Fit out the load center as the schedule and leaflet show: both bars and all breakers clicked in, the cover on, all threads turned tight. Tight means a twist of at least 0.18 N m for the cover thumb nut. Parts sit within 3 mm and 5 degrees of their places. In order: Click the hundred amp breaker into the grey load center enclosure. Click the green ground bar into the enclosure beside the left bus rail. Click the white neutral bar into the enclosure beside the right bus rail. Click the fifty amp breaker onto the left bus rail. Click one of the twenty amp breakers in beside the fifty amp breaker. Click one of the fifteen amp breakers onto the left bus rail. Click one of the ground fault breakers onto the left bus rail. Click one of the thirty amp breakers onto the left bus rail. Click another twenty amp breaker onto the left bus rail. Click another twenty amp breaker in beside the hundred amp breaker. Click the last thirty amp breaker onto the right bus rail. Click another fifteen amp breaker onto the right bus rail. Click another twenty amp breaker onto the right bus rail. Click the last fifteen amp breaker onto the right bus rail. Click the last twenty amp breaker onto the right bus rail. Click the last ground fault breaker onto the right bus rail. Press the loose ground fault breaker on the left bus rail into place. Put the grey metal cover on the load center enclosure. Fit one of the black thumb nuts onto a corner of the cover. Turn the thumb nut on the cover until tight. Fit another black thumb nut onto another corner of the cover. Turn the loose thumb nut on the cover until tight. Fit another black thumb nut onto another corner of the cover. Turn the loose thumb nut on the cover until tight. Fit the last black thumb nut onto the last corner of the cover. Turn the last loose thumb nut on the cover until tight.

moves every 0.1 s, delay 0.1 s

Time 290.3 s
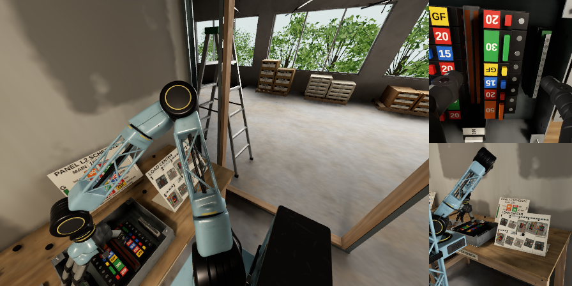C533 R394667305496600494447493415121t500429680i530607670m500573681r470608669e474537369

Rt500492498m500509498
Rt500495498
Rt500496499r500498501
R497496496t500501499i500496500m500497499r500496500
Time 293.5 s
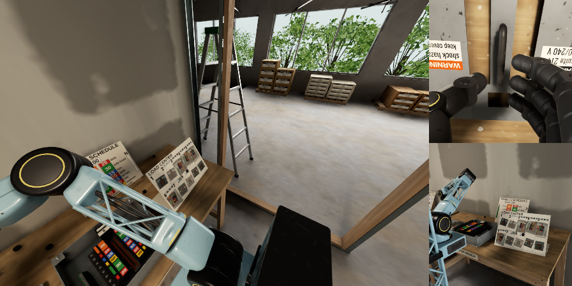C533 R335677232500600500447500415029t500470676i530523678m500523678r470523678e399566319

R501525499t500506498i500496499m500497499r500497499e493513500
R501519500t500502500i500500501m500501500r500501500e494511501
R500513500t500504499i500499500m500498500r500499500e496507501
Rt500499501i500502501m500502501r500502501
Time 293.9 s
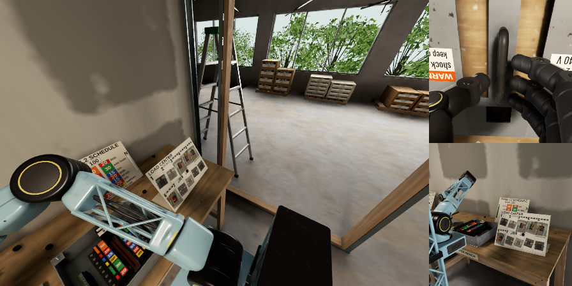C533 R336687232500600500447500415024t500475675i530522677m500522678r470522678e397571318

R501502500t500499501i500501500m500501500
Rt500499501r500501500
hold
Rt500502500i500497500m500497500r500497500
Rt500505500i500495500m500495500r500495500
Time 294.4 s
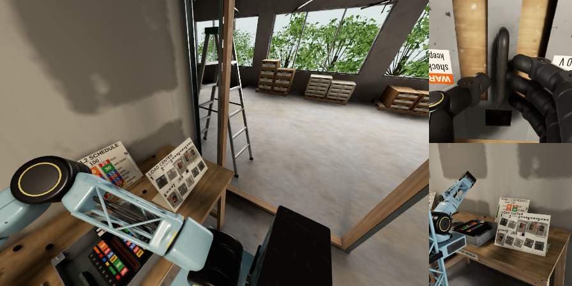C533 R336689232500600500447500415026t500474676i530523678m500523678r470523678e396571318

Rt500505500
Rt500505500i500495500m500495500r500495500
Rt500505500i500495500m500495500r500495500
Rt500505500i500495500m500495500r500495500
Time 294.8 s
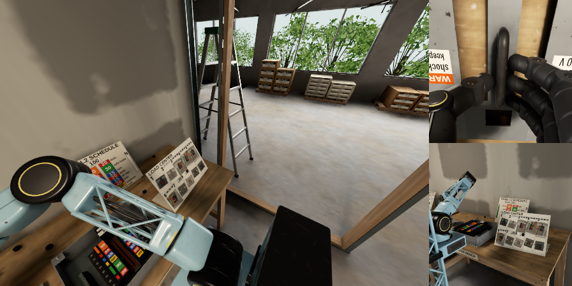C533 R336689232500600500447500415015t500479676i530518678m500518678r470518678e396571318

Rt500505500i500495500m500495500r500495500
Rt500505500i500495500m500495500r500499500
Rt500501499i500499499m500499499r500498499
Rt500511495i500494497m500494497r500493497
Rt500520490i500489495m500489495r500488495
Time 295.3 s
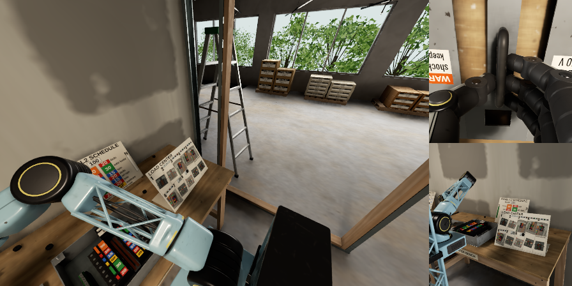C533 R335689232500600500447500415008t500483676i530514679m500514679r470515679e396571318

Rt500525487i500486494m500486494r500485494
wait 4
R500497501
hold
hold
R500496500
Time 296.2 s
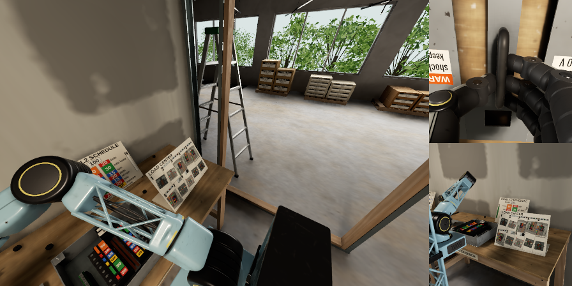C533 R336689232500600500447500415004t500485675i530513677m500513677r470514678e396571319

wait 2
R501485501
R502468503
R507451511e520473513
R514439523e529466523
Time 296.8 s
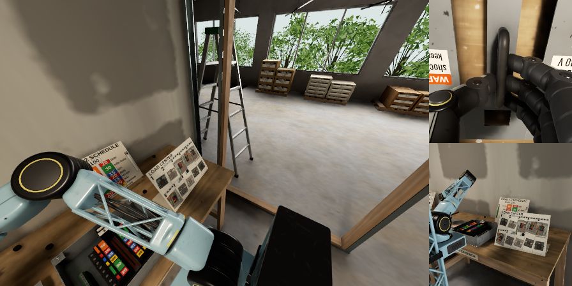C533 R336682233500600500447500415004t500485675i530513678m500513677r470514678e398569319

R521442537e536464532
R526450545e541464537
R530462551e544468538
R531468553e546472537
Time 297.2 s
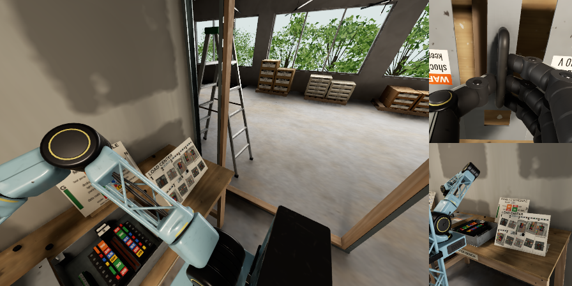C533 R345662248499600500447499415004t500485675i530513678m500513677r470514678e412555331

R531474553e546476535
R530480551e545479533
R530485551e544483531
R530489552
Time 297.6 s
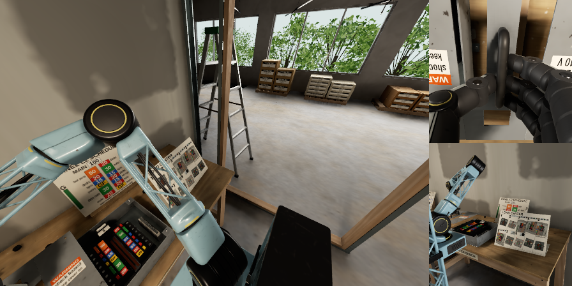C533 R357653269499600500447499415004t500485675i530513678m500513677r470514678e431544346

R531493552
R531498552e544492529
R531502553
R532507556
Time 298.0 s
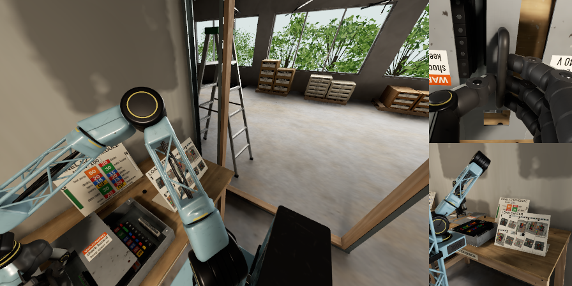C533 R369652290499600500447499415004t500485675i530513678m500513677r470514678e449539358

R533510556e546501527
R534513556
R532514555
R526515543
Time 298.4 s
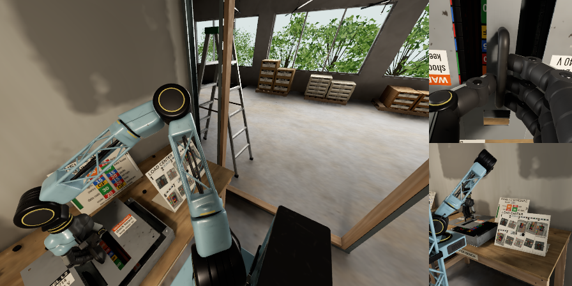C533 R383658312499600500447499415004t500485675i530513678m500513677r470514678e468539369

R517515527t500522489e517507514
R507509512e505507509
R502502503e500503503
Re500499498
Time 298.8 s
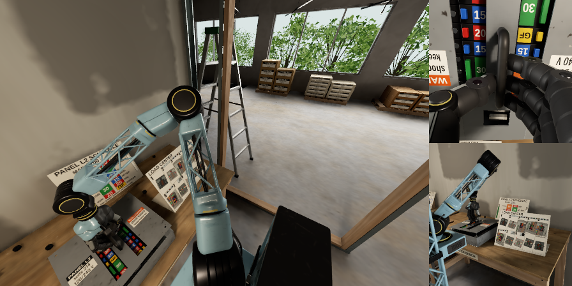C533 R389664323500600500447500415004t500485675i530513678m500513677r470514678e478542375

R500496499
hold
hold
hold
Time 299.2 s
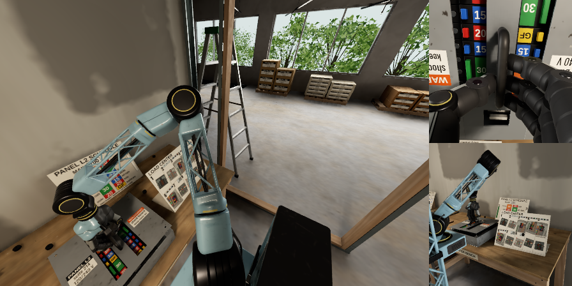C533 R389664323500600500447500415004t500485675i530513678m500513677r470514678e477542375

R500497500
R500498500
hold
hold
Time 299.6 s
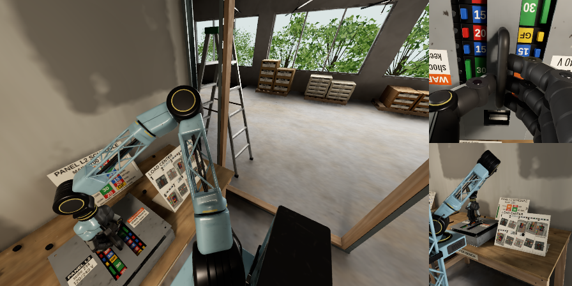C533 R389665323500600500447500415004t500485675i530513678m500513677r470514678e477542375

hold
R501497500497500502500
R502498499496499503500
R503500500497499503500
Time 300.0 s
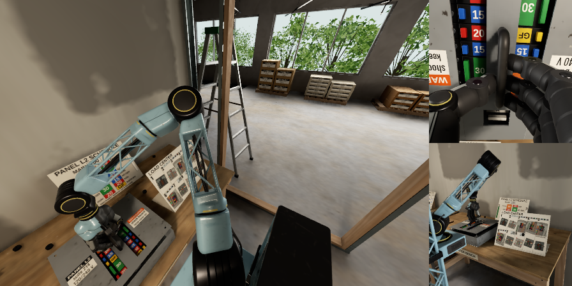C533 R389665323498600498447497415004t500485675i530513678m500513677r470514678e478542376

R501502499
R500503499
R500503500
R501504500
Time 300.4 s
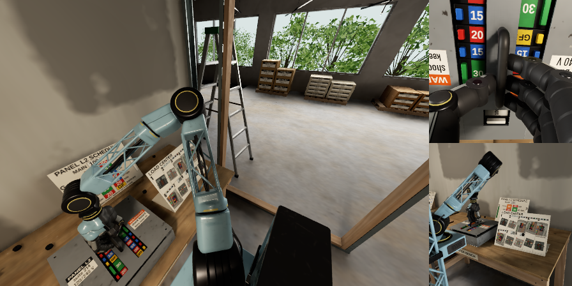C533 R389667323497600496448495415004t500485675i530513678m500513677r470514678e480544378

R500505500
R500505500
R500505500
R501503500
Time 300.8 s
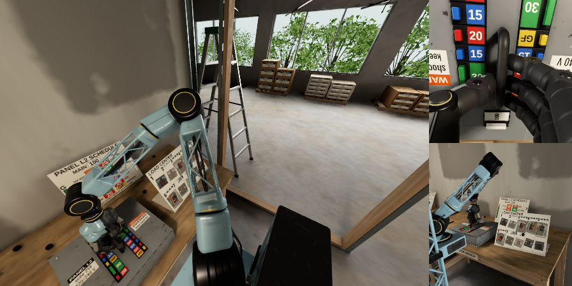C533 R389671323497600496448495415004t500485675i530513678m500513677r470514678e478545378

R501501500
R500499500
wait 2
R500502500t500511495i500493497m500493497r500493497
Rt500500501i500499500m500499500r500499500
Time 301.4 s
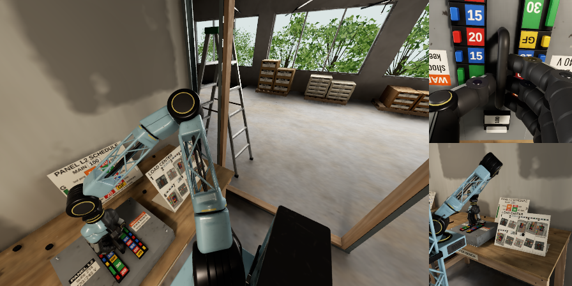C533 R389672323496600496448495415004t500485675i530513678m500513677r470513678e476545379

Rt500499500i500501500m500501500r500501500
Rt500499500
Rt500499499i500502500m500502500r500502500
Rt500499499i500502500m500502500
Rt500495500i500506500m500506500r500506500
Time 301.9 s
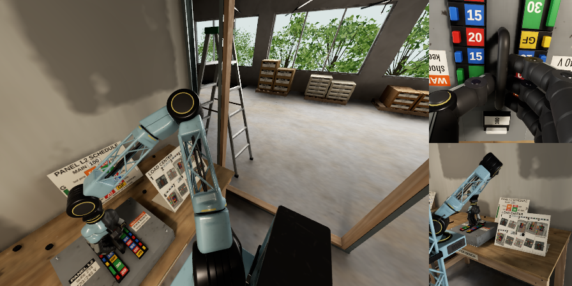C533 R389673323496600496448495415007t500483675i530514678m500514677r470515678e476545379

Rt500490500i500510500m500509500r500509500
Rt500487501i500512500m500512500r500511500
Ri500510501r500509501
Rr500506500
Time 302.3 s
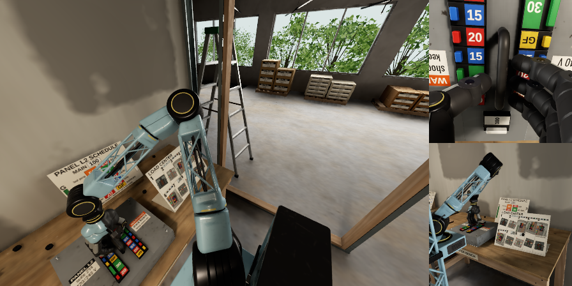C533 R389673323496600496448495415027t500474675i530524678m500524677r470525678e476545379

Ri500503500
R500499500m500501501
R500498500
R499489500
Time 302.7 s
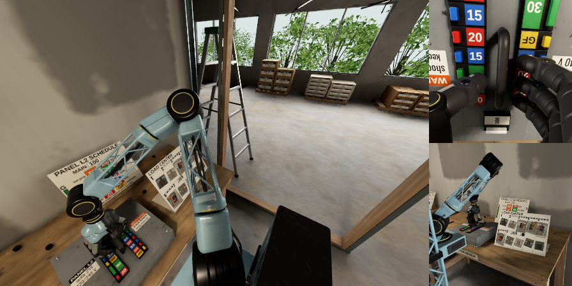C533 R389672323496600496448495415035t500470676i530528678m500528678r470529678e476545379

R497476501
R483471502e501498499
R461478504500499499500
R441491504500497499500
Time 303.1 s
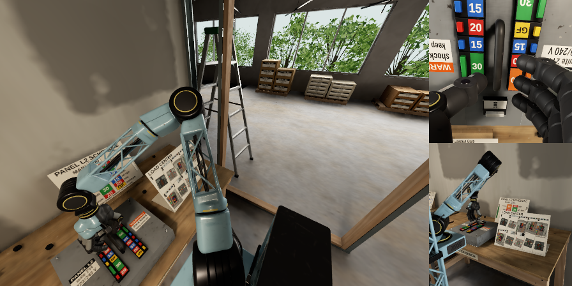C533 R384664323496600496448495415035t500470676i530529678m500528678r470529678e478544378

R433501503501497499500e446524500
R434506502501497500500
R434509503501497500500
R434509503501496500500e446528492
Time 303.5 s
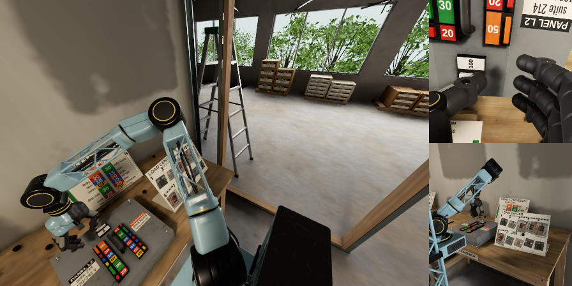C533 R358664325498600496452496413035t500470676i530529678m500528678r470529678e458553378

R434509503502496500500e447531490
R434509504502496501500e449532487
R434510503502496501500e450531482
R435511502502496501500e450532479
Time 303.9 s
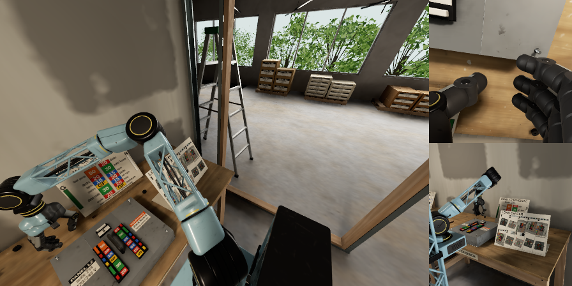C533 R331667326500600497457498410035t500470676i530529678m500528678r470529678e437565374

R435513503502497501500e451534476
R437519503502497501500e453536473
R441526503502497501500e455540472
R455532502
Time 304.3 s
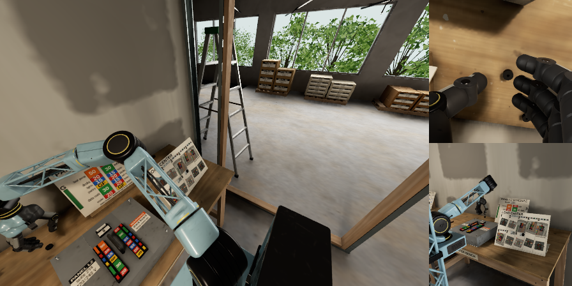C533 R306673328501600499461499408035t500470676i530529678m500528678r470529678e416580364

R474533501501499501500
R490525501
R498512500
hold
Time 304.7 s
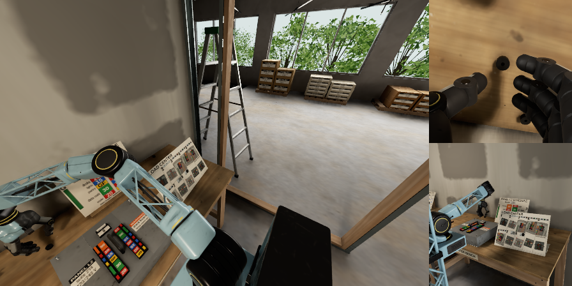C533 R296685328501600499462500407035t500470676i530529678m500528678r470529678e405592358

hold
hold
R501514499
R502527498
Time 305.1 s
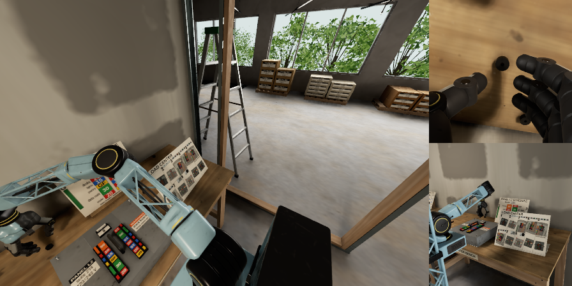C533 R296685328500600500462500407035t500470676i530529678m500528678r470529678e405592358

R501534498e497517503
R500529498e497517503
R501521499
R501515499
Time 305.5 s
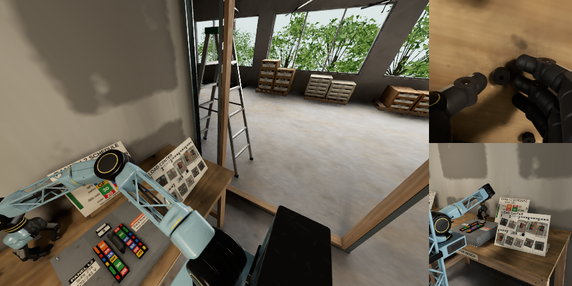C533 R296698327500600500462500407035t500470676i530529678m500528678r470529678e404598358

R500507500
Rm500501500
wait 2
R501502501500499500500t500503500i500497500m500497500r500497500
R501500501t500506500i500493500m500493500r500493500
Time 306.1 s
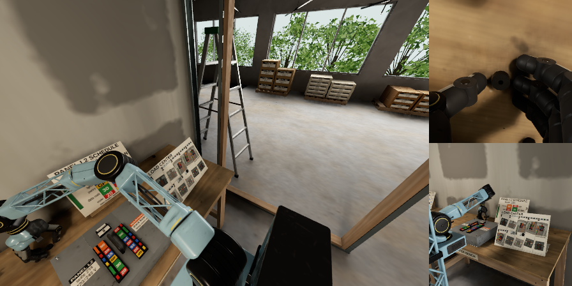C533 R296699327500600500462500407035t500469675i530529678m500528678r470529678e403599359

R501500501500500500500t500510500i500490500m500490500r500490500
Rt500503500i500499500m500499500r500499500
Rt500512496i500495498m500494498r500494498
Rt500519493i500491497m500490497r500491497
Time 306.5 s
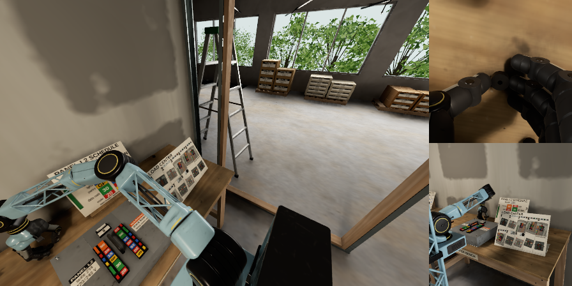C533 R297699327500600500463500407022t500476676i530521678m500521678r470522678e404599359

Rt500522491i500488496m500487496r500488496
Rt500517493i500491498m500486496
R501497499t500515494i500494499m500482494r500495499
R503484498500498500500m500479494r500497500
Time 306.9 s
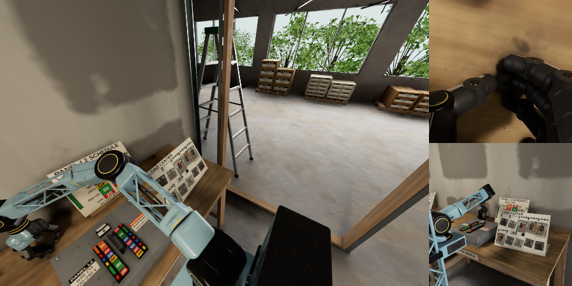C533 R297699327500600500463500407018t500484673i530512674m500525679r470512674e404599359

R508469495500495500500t500513495m500478493
R522457487500489500500i500498500m500477492r500498500e518470509
R537456478500482500500e525465515
R547460474500477500500t500511496i500499500m500477492e529464517
